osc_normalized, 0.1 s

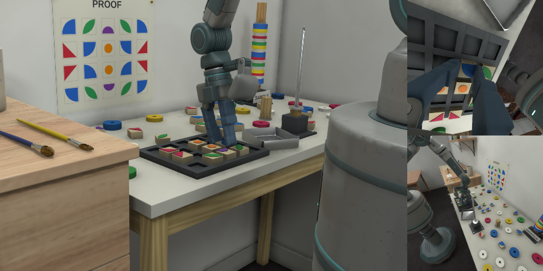R 488 -177 37, -29 4 -96, -95 14 29, 31. Base. Camera -76 704 348, 56 -78 -28, -80 -60 4

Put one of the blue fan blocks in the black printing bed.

[0.000, 0.000, 0.000, 0.000, 0.000, 0.000, -0.03, 0.000, 0.000, 0.000]
